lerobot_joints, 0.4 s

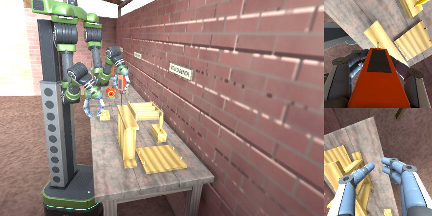R joints 56 2 131 37 -104 129, 348 -503 341, 6 -11 -99, -98 -19 -4, 16, tips 0 -17 146, 12 16 147, -12 16 147. L joints -53 24 116 -20 -103 -161, 411 -156 416, 0 1 -100, 92 -39 0, 35, tips 0 26 144, 12 -26 146, -12 -26 146. Torso joints 749. Base. Camera 720 -1508 745, -2 95 -31, 100 5 8
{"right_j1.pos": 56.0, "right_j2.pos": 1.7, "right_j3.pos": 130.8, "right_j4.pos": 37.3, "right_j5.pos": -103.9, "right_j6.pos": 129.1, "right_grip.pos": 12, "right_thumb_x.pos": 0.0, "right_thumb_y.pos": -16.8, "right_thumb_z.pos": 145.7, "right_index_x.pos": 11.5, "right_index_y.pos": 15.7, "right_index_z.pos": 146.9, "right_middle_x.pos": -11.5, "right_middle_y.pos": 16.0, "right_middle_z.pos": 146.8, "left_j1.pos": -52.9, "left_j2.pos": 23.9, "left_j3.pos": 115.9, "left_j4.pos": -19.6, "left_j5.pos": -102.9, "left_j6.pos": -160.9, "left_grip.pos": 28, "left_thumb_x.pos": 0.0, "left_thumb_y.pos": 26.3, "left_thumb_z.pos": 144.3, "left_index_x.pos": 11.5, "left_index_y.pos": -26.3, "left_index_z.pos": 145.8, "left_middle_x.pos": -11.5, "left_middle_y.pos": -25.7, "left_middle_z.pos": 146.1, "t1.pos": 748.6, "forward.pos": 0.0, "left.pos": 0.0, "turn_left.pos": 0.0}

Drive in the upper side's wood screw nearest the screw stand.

{"right_j1.pos": 55.8, "right_j2.pos": 1.9, "right_j3.pos": 130.5, "right_j4.pos": 37.2, "right_j5.pos": -103.8, "right_j6.pos": 129.1, "right_grip.pos": 13, "right_thumb_x.pos": 0.0, "right_thumb_y.pos": -17.1, "right_thumb_z.pos": 145.8, "right_index_x.pos": 11.5, "right_index_y.pos": 15.1, "right_index_z.pos": 146.9, "right_middle_x.pos": -11.5, "right_middle_y.pos": 16.4, "right_middle_z.pos": 146.9, "left_j1.pos": -52.8, "left_j2.pos": 22.8, "left_j3.pos": 114.9, "left_j4.pos": -19.3, "left_j5.pos": -101.0, "left_j6.pos": -160.3, "left_grip.pos": 16, "left_thumb_x.pos": 0.0, "left_thumb_y.pos": -7.2, "left_thumb_z.pos": 128.6, "left_index_x.pos": 11.5, "left_index_y.pos": 0.2, "left_index_z.pos": 136.8, "left_middle_x.pos": -11.5, "left_middle_y.pos": 1.8, "left_middle_z.pos": 135.6, "t1.pos": 748.3, "forward.pos": 0.1, "left.pos": 0.1, "turn_left.pos": 0.0}
